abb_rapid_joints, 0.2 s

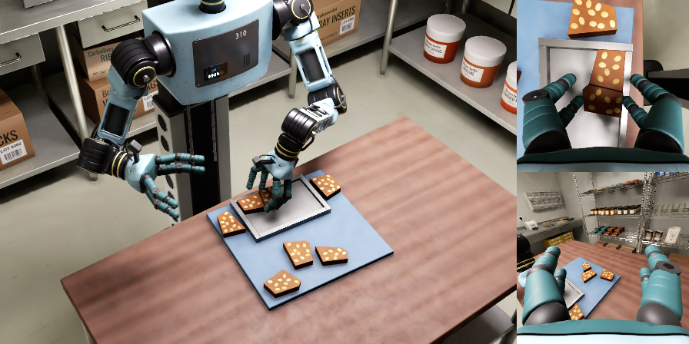R joints -11 18 43 134 -88 69 -124, 439 -308 268, 81 58 -7, 58 -81 -10, 112, tips 19 -66 131, 19 66 131, -19 66 131, -19 -66 131. L joints 33 8 -47 105 49 -100 60, 384 -64 53, -6 -40 -91, -100 6 4, 72, tips 19 45 131, 19 -44 131, -19 -37 131, -19 37 131. Torso joints 718. Base. Camera 1332 -731 1236, -60 41 -69, 56 83 1
T_ROB_R: MoveAbsJ [-11.1,18.1,42.7,133.6,-88.3,69.4,-124.1], vmax, fine, tool0;
T_ROB_R: g_MoveTo 111.7;
T_ROB_R: Set_thumb [18.6,-65.8,131.2];
T_ROB_R: Set_index [18.6,65.7,131.2];
T_ROB_R: Set_middle [-18.6,65.7,131.2];
T_ROB_R: Set_ring [-18.6,-65.7,131.2];
T_ROB_L: MoveAbsJ [33.1,7.6,-47.3,104.7,48.7,-100.4,60.3], vmax, fine, tool0;
T_ROB_L: g_MoveTo 72.4;
T_ROB_L: Set_thumb [18.6,44.6,130.9];
T_ROB_L: Set_index [18.6,-44.1,131.1];
T_ROB_L: Set_middle [-18.6,-36.5,131.2];
T_ROB_L: Set_ring [-18.6,37.3,131.2];
Set_torso [718.1];
Set_base [0.0,0.0,0.0];

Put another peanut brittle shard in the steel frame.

T_ROB_L: MoveAbsJ [32.7,7.7,-47.6,104.7,48.4,-99.9,60.2], vmax, fine, tool0;
T_ROB_L: g_MoveTo 72.9;
T_ROB_L: Set_thumb [18.6,44.8,130.9];
T_ROB_L: Set_index [18.6,-44.4,131.1];
T_ROB_L: Set_middle [-18.6,-28.3,130.3];
T_ROB_L: Set_ring [-18.6,29.7,131.0];
Set_base [-0.1,-0.1,0.0];
